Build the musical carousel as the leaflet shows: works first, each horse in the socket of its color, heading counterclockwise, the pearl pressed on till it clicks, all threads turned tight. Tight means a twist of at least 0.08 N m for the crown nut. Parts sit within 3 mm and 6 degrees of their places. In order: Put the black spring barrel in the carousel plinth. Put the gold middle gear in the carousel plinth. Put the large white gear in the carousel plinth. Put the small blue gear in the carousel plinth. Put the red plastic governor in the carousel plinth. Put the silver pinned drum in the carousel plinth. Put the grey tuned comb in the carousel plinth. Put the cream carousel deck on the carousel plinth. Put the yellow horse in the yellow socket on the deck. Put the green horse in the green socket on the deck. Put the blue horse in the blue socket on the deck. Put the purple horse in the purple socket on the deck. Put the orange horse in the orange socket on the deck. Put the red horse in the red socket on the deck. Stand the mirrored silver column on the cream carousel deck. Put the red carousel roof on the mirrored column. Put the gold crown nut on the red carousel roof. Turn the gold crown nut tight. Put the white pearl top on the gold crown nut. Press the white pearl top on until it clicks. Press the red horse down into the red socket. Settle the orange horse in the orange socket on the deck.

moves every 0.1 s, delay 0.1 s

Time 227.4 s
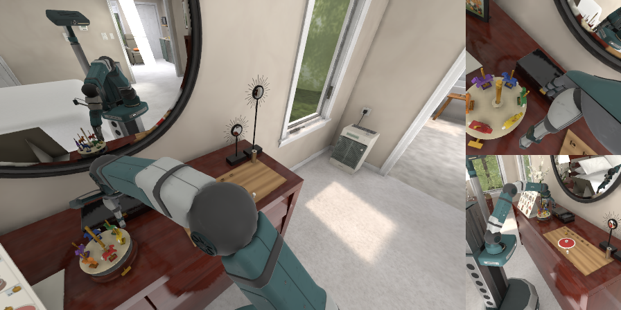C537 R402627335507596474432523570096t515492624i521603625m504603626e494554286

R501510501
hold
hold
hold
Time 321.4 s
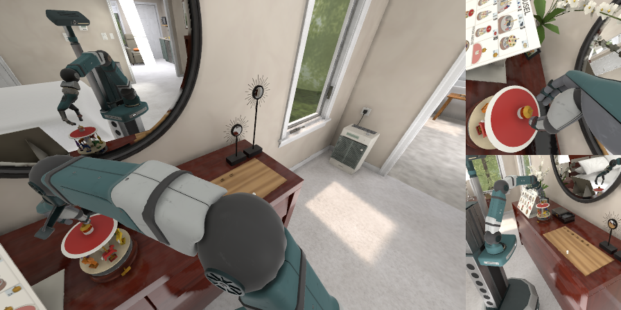C537 R392605317503598517401500516034t515522624i524571625m507572625e501546274

R500515499
R500515500
R500514500
R501512499
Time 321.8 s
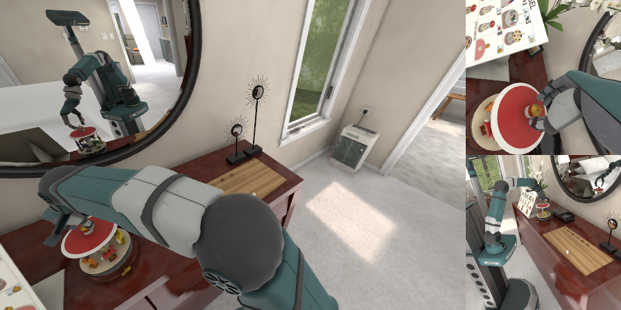C537 R392611317503598517401500516034t515522624i524571625m507572625e501546274

hold
R500502500
hold
hold
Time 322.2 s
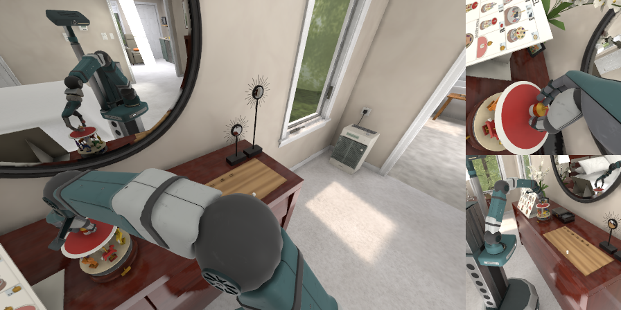C537 R392615317503598517401500516034t515522624i524571625m507572625e500546274

Rt500504500i500495500m500495500
Rt500505500
Ri500495500m500495500
Rt500504500i500495500m500495500
Rt500503500i500495500m500495500
